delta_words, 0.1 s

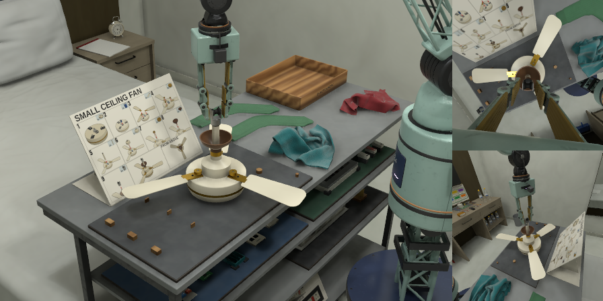R -31 790 1565, 0 100 0, 96 0 28, 44. Base. Camera 1885, 0 51 86, 100 0 0

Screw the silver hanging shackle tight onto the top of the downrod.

R right 1 away 1 ccw 20 B500500500
